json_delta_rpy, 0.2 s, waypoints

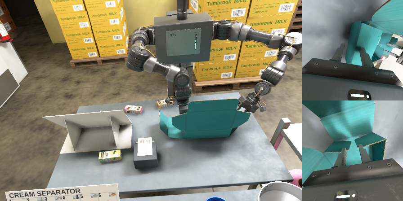R 491 -36 872, 1 5 -100, -100 1 -1, 37. L 497 262 867, 15 -58 -80, -1 -81 59, 48. Base. Camera 1298 -145 1685, -77 -7 -63, -1 100 -9

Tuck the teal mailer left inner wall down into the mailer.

{"right": {"position": {"x": 0.6, "y": 5.1, "z": -10.1}, "rotation": {"roll": 0.2, "pitch": 0.7, "yaw": 0.4}, "grip": 0.30}, "left": {"position": {"x": 4.9, "y": -28.2, "z": 3.2}, "rotation": {"roll": 3.3, "pitch": -1.4, "yaw": 1.0}}}
